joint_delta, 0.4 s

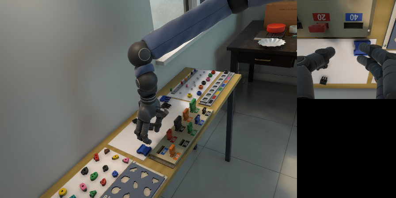R joints 72 35 -94 94 -74 -22 63, 765 -163 73, 10 -1 -99, 10 99 0, 50, tips 0 -37 176, 15 36 178, -15 36 178. Torso joints 867. Base. Camera 304 387 691, 53 -66 -53, -83 -54 -16

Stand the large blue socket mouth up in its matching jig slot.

R500420490360501573520501t500500500i500499500m500500499 B500500500
